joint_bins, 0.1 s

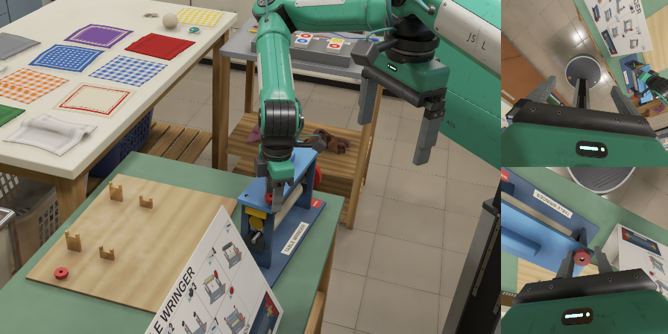R joints 48 68 -81 129 -121 77 -103, 373 -303 219, 0 1 -100, 23 97 0, 39. L joints 109 29 -82 118 113 -97 92, 420 56 593, 0 0 -100, 0 -100 0, 110. Torso joints 833. Base. Camera 952 572 999, -42 -72 -55, -87 48 4

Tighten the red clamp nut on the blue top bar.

130 128 126 128 129 127 97 90 128 128 128 128 128 128 128 255 128 128 128 128
